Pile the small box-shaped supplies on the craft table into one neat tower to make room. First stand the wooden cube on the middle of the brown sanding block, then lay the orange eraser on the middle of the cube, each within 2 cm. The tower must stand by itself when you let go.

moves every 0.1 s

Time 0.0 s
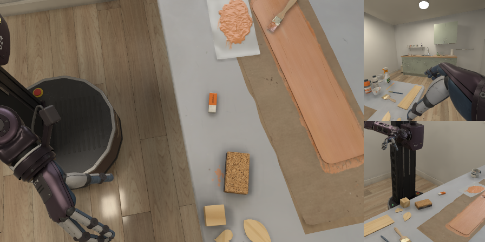C571 R468633263578562489513467407081t513490603i518589604m503590605r489590602l476588586e375608253

R500500501
R502501500
R506506495503501499500
R513515488508503499500e509518491
R522527480513504499500e516530487
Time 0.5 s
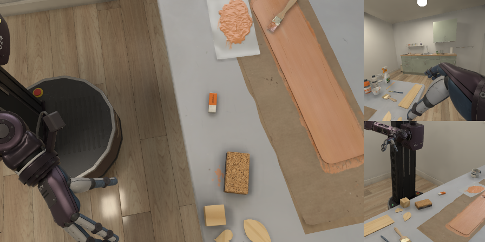C571 R470636261578562491512471405081t513490603i518589604m503590605r489590602l476588586e377611251

R532541475516505499500e525540485
R540556475517505499500e533546487
R546569481516505501500e543551491
R549577491514504503500e550551497
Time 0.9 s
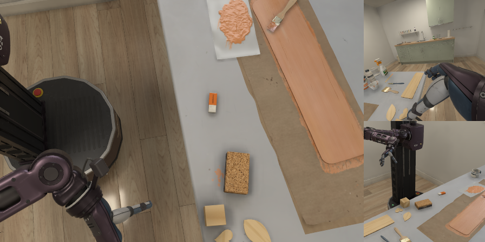C571 R485657251578563500505494400081t513490603i518589604m503590605r489590602l476588586e389628246

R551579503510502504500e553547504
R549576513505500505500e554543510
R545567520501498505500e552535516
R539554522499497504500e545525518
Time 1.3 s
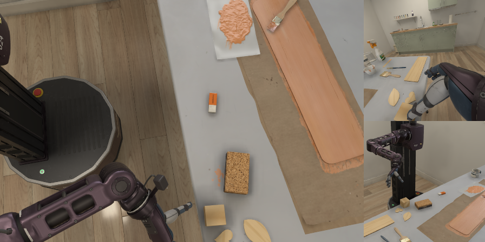C571 R504687255573568506505503400081t513490603i518589604m503590605r489590602l476588586e410646250

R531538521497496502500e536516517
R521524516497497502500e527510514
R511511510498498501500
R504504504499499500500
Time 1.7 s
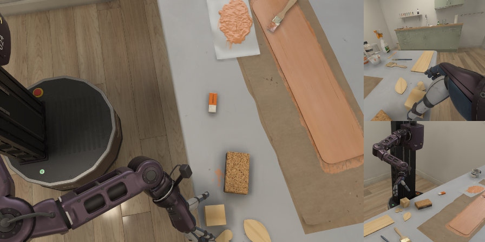C571 R514698262571570507509500400081t513490603i518589604m503590605r489590602l476588586e421650256

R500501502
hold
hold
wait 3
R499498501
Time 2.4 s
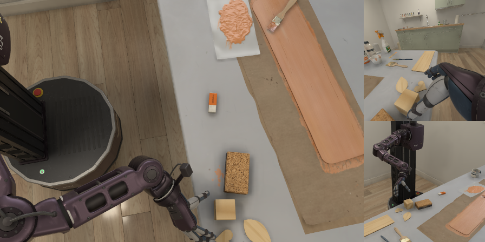C571 R514699262571570507510500400081t513490603i518589604m503590605r489590602l476588586e421650256

hold
hold
hold
R505506503500496501500
R511513504500492501500
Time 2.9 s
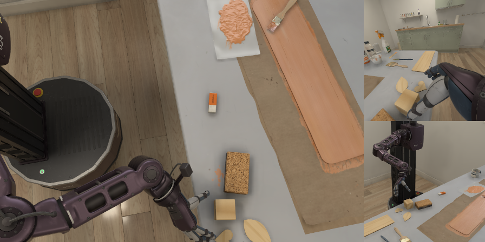C571 R514699262571570508511500401081t513490603i518589604m503590605r489590602l476588586e422651256

R516518505499487502500
R517519505499485502500
R516519505499484502500
R515519505500485502500t500503501i500497501m500496500r500496500l500497502
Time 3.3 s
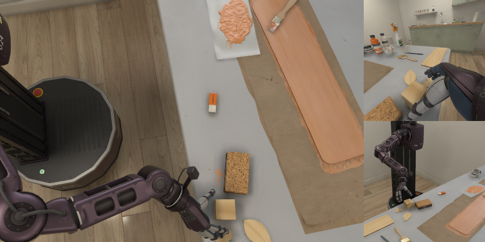C571 R521707264566572521530500405081t513490603i518589604m503590605r489590602l476588586e425653258

R513517505500489501500t500510503i500495502m500497501
R510515504500494501500t500503501i500497501m500497500l500498501
R506512503t500513503i500493502m500496500
R503509503t500499500i500501500m500501500
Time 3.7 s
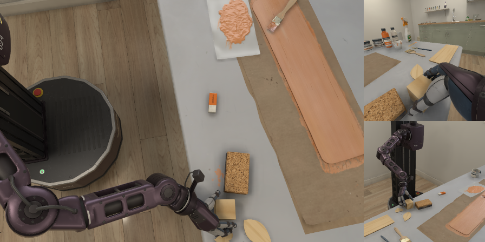C571 R526714266562573528540501408076t513496605i518584606m503586606r490586602l477584588e428656261

Rt500497499m500500499
R500501501m500501500
hold
hold
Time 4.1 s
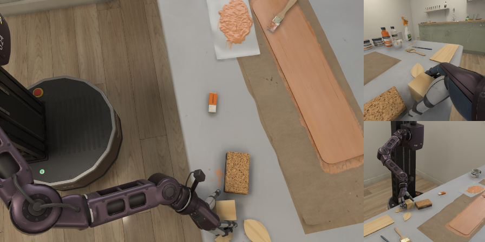C571 R526715266562573528540501408079t512494604i518585606m503586605r490586602l477584588e429657262

R499499501499500499500t500506500i500498500m500494500r500494500l500494503
Rt500513500i500491500m500488500r500488500l500489504
Rr500488500l500489503
Rt500511500m500488500r500488500l500491501
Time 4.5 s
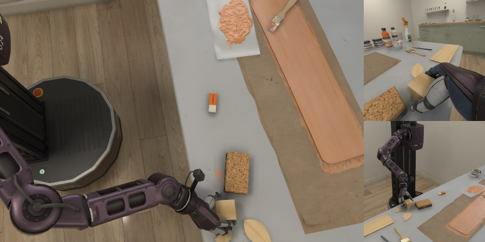C571 R526715266563573527540499408060t513504605i518576607m503576605r490576602l477574592e428657262

Rt500505500i500494499m500495500r500495500l500496500
Rt500505500i500492499m500495500r500495500
Rt500504500i500501500m500500499r500499500l500501500
R500495501t501512499i500499500m500497499r500498500
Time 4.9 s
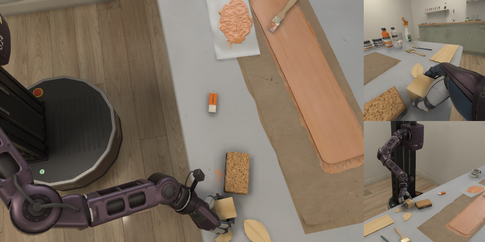C571 R526715266563573527540499408049t512509605i518572605m503570605r490569602l477570592e428657262

R500487501t501518497i500496500m500496499
R500476503500501500500t501517497i500492500m500494499
R501466506500503500500t501517497i500490500m500491499r500497500l500497500
R504463515500507500500m500490499
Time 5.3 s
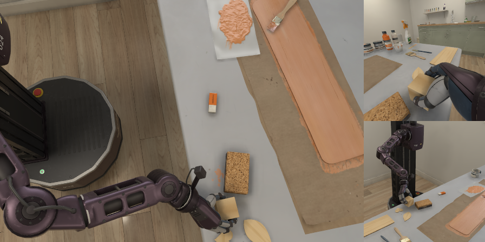C571 R526707267563573526538500408046t513513604i518573606m503571605r490569602l477570592e428654261

R509465527500510500500
R514474539500511500500t500516497m500491499
R516486544500512500500t500515498i500492500m501492499r500497499e532500528
R515498543500510500500
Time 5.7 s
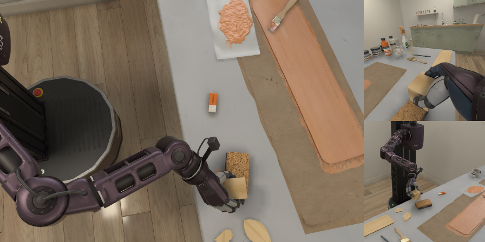C571 R530697278566573518527500404046t513513604i518572606m503570605r489568602l477568592e436653267

R512507537500508499500t499514498i500493500m501493499
R508513526500505500500i500494500m500494499r500498500e520505524
R504515515r500499500e511504515
R502510506e505502507
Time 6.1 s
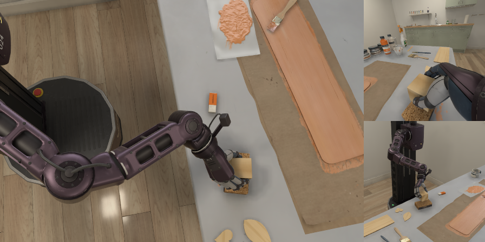C571 R535700291567573511517500401046t513512604i518572606m504569605r489568602l477568592e444655277

R499505502e500501501
hold
hold
hold
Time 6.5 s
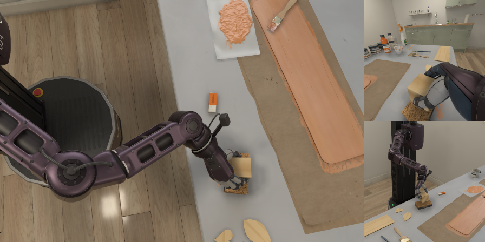C571 R535703291567573512517500401046t512512604i518572606m503570605r489568602l477568592e444655278

R500503500
R500508499
R500510499
R499508500
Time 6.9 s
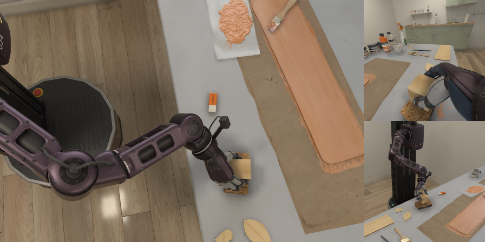C571 R535706291567573511517500401046t512512604i518572606m503570605r489568602l477568592e445656278

R499506501
R499504501t500511499i500496500m500495500
R499502501t500504500i500498500m500498500r500499500
Rt500499500i500501500m500501500r500501500l500501500
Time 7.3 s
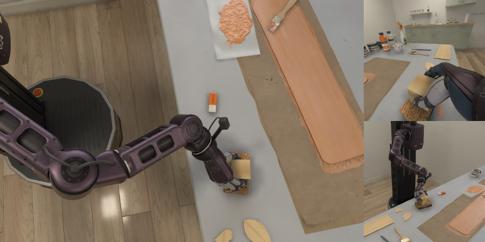C571 R535707291567573511517500401047t512511605i518572606m503570606r489568602l477568592e445657279

Rt500497500i500504500m500503500r500504500l500504500
Rt500496500i500506500m500505500r500506500
Rt500490500i500508500m500508500r500509500l500508499
Rt500492500i500503500m500505500
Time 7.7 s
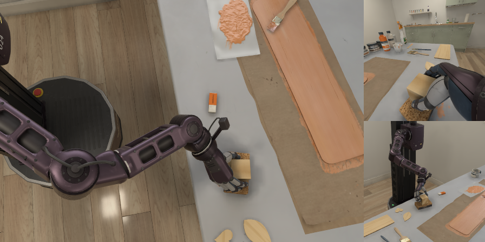C571 R535708291567573511517500401061t512504605i518579606m503576606r489575602l477574591e445657279

Ri500499500r500504500
Rt500499500
hold
hold
R494488501499499499500t500494500i500506500m500506500r500506500l500505498
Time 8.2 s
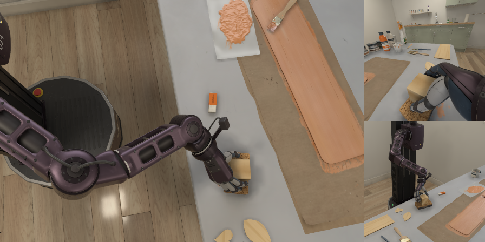C571 R535707291567573511517500401063t512501605i518577606m503578606r489578602l477577591e445657279

R489477502500497499500
R485469506500490500500l500505498
R483470512500483500500
R485475518500480500500l500502499
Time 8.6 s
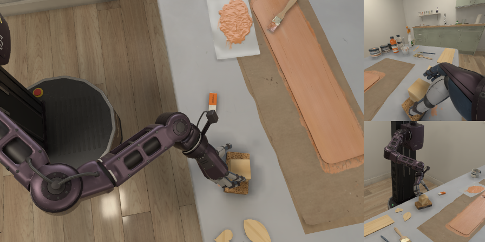C571 R529696294565573522532499405075t512495605i518583606m503583606r489583602l477583589e440652271

R487483522500479500500
R490490525500478500500
R491494525500479500500
R492497524500479500500
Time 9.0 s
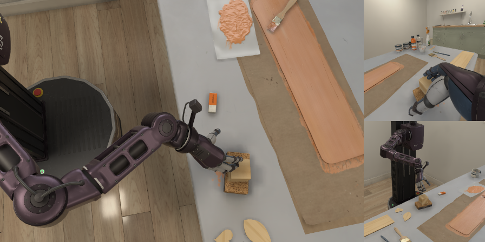C571 R525692304556573539558499418075t512495605i518583606m503583606r489584602l477583588e435650266

R493498524500479500500
R494500523500479500500
R495501523500479500500
R495502523500479500500
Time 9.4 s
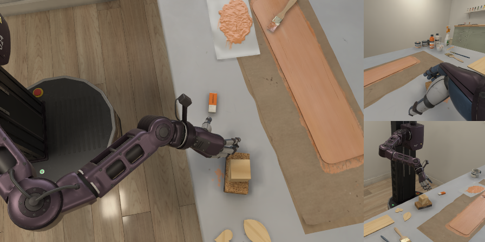C571 R523693314542573553579499439075t512495605i518583606m503583606r489584602l477584588e433649264

R496503524500479500500
R496505525500479500500
R496506526500479500500e508494506
R496509527500479501500
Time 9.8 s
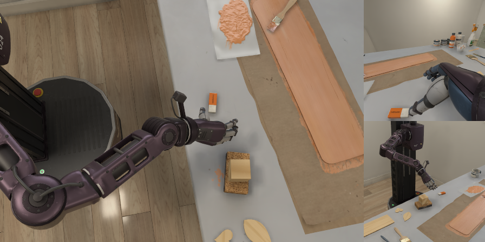C571 R520695324525573563593499464075t512495605i518583606m503583606r489584602l477584588e434648265

R496511528500479501500
R497517528500480500500
R498520527500482500500
R499521521500488500500
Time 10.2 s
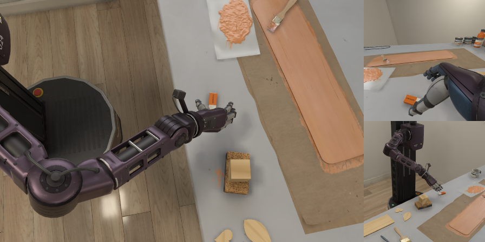C571 R519702335507573568599500490075t512495605i518583606m503583606r489584602l477584588e441645271

R499518513499494499500
R498512506
R498504502500500500500
R499500501
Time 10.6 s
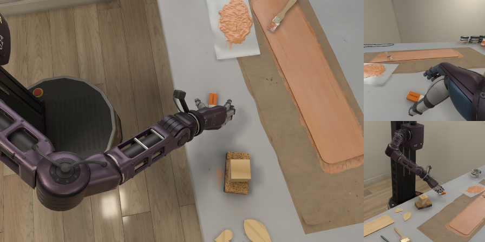C571 R519707337505573568600499493075t512495605i518583606m503583606r489584602l477584588e443647274

hold
hold
Rm500499500l500499501
Rt500499499i498502499m500486498r500494500
Rt501497499i497504499m501465486r501471494l502484504
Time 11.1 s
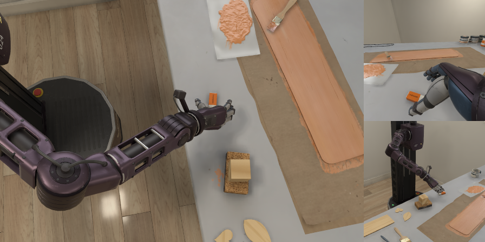C571 R519707337505573568600500493072t512495604i517584605m503576605r489580602l476583589e443647274

Rt501495499i496505498m502457467r502455476l505459496
Rt500495499i496504499m502469462r502459457l506451474
Rm501486471l504467459
Ri499502499l502488468
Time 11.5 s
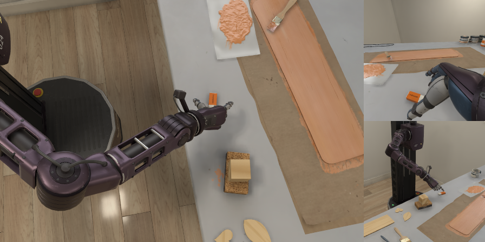C571 R519707337505573568600500493060t513490603i513588604m505537568r492534564l482532567e443647274

Rm500499495l500500485
Rr500500498l500501496
Rr500500498l500501497
hold
Rr500500498
Rr500500498
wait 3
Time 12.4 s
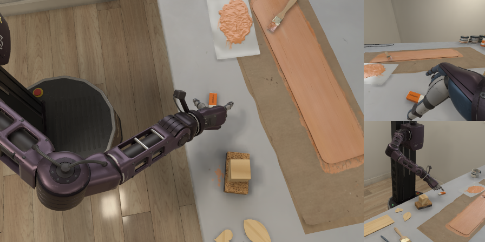C571 R519707337505573568600500493060t512490603i513589604m505536563r492534556l482533550e443647274

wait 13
R499505503t501511502i500489502
R499510505t501516501i500483501
R499514506t500515501i500484501
R500513506t500510500i500489500
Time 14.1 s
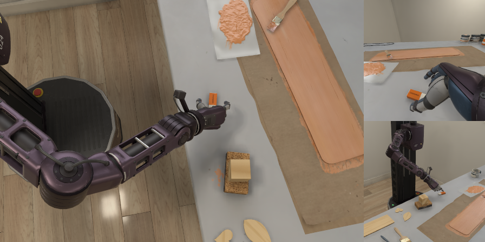C571 R519709338505573568600500493042t513501605i513576605m505536563r492534556l482533550e444650276

R500513505t500505500
R500513506t500504500
R499513505t500509499i500492499m500500498r500500499l501500499
R499511505t500503500i500495500m500500499r500501500l501500500
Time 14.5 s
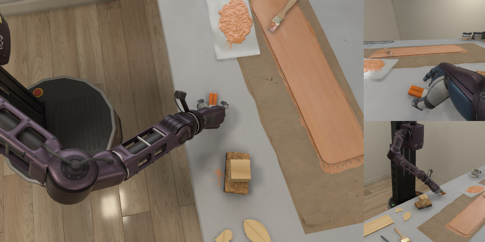C571 R519716340505573568600500493029t513510605i513567605m505536562r492534555l482533550e444654278

R500509504t500504500m500500501r500501500
R500508504i500498500m500500501r500500501
R499507503t500508499i501492499m500500499r500500499l500500499
R499504503t500502500i500497500m500500499r500499500l500499500
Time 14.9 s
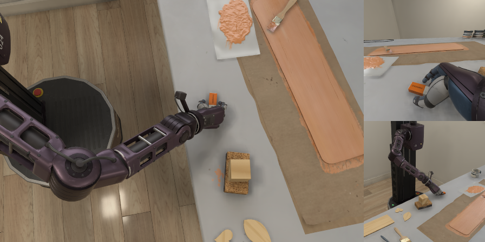C571 R519719342505573568600500493022t513514604i513562605m505536562r492534556l482533550e445657279

R499502501i500502500m500500501
Rm500500501
hold
Rt500499500l500501500
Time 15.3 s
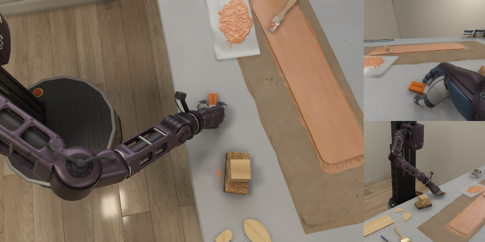C571 R519720342505573568600500493022t513515605i513563605m505536562r492533556l482532550e445658279

hold
Rt500512500i500489500
R500500501500501500500t500512500
Rt500506500i500494500
Rt500505499i500496499m500500499r500501499l500500499
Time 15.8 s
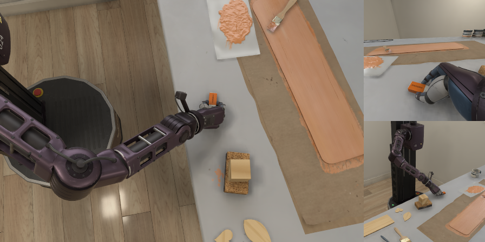C571 R520720342506573568600500492011t513523605i513556605m505536562r492533556l482533550e445659279

R499499501t500509497i501492497m500500497r500500498l500500498
Rt501513496i502488496r500500497
Rm500500497l501500498
R499498501t501512497i501488497m500500497r500500498l501500498
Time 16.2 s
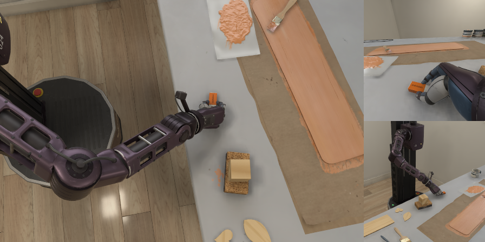C571 R520720342506573568600500492008t513525604i513555605m505536559r492533553l482533548e445659279

R499490500i501488497r500500498
R499479499m500500497r500500498l500500498
R501467493500502500500r500500498l500500498
R503459485500504500500e495471486
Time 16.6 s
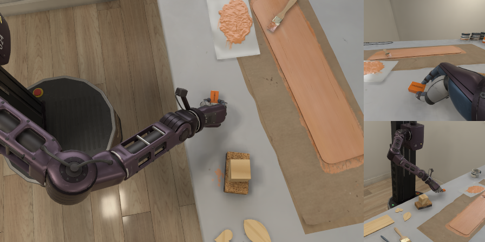C571 R520711340507573568599500490008t513525604i513554605m505537556r492533551l482533546e444655277

R506457473500506500500m500500498r500500498l500501498e491468483
R508460464500507500500
R510466457500508500500
R512471453500509500500m500501498r500501499l500501499
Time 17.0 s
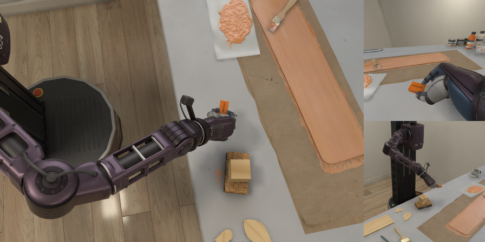C571 R525696325514573567598500480008t513525604i513554605m505537554r492533549l482534544e440644270

R512476450500509500500
R513480448500509500500
R513485448500509500500
R513491448500508500500r500501499l500500499
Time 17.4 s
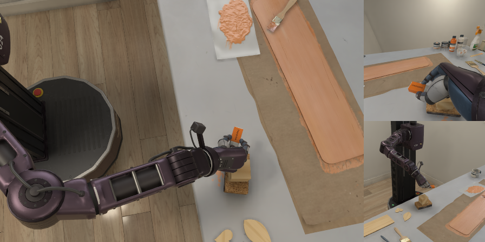C571 R531689304522573565595500468009t513525604i513554605m505538553r492534548l482535543e436642266

R511500455499506500500
R509509463499505500500
R506516478
R503517490t501512496r499501499
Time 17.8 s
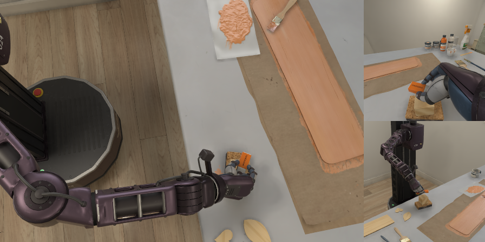C571 R534692291525573563593500463009t513525604i513554605m505538553r492535547l482535543e436647266

R500511499
hold
hold
hold
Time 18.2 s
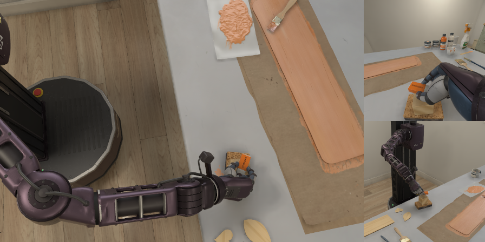C571 R535695290525573563593500463009t513525604i513555605m505538553r491536547l482535542e436648267

R499504500
R499508500
R499510500
R499508501
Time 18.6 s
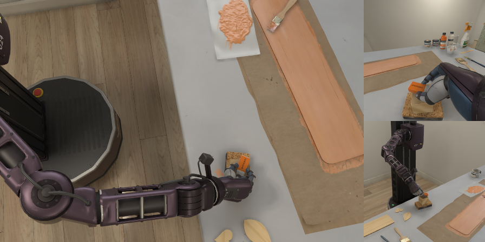C571 R535698290525573563593500463009t513525604i513555605m505538553r491536547l482535542e436650268

R499507501
R499504502t501509498i502491498
Rt500503499i500497499
R499500501t500499500i500501500
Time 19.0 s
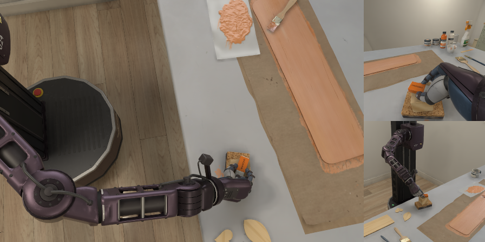C571 R535700290525573563593500463010t513524604i513555605m505538553r491536547l482535542e437651268

Rt500497500i500503500
Rt500495500i500505500
Rt500493500i500506500m500499504r500500503l500499503
Ri500504500m500498506r500499503
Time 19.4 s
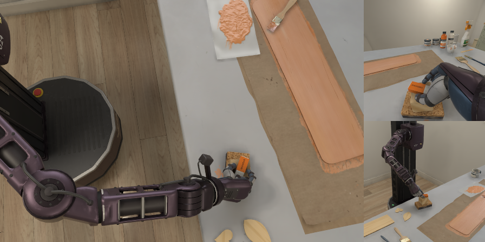C571 R535700290525573563593500463018t512519604i513561605m505537554r491536548l481534544e437652268

Rt500497500m500498506r500498506l501498505
Rm500500505r500500504l500499502
Rm500501504r500500503
Rr500500502l500500501
